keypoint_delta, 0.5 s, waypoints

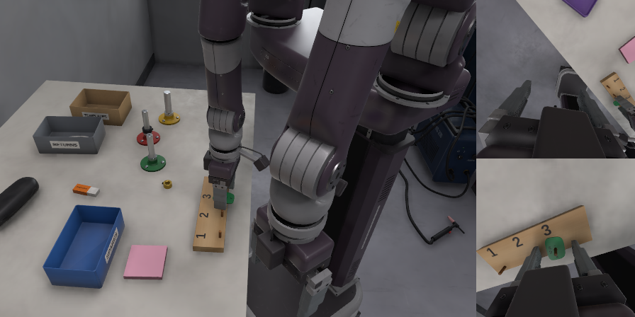R -8 634 631, 0 100 0, 25 0 97, 62. L 82 469 297, 0 100 0, -56 0 83, 94. Base. Camera 1465, 2 64 77, 100 -4 0

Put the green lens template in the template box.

R500500500507499530492499468 L500500500500500500500499500 B500500500
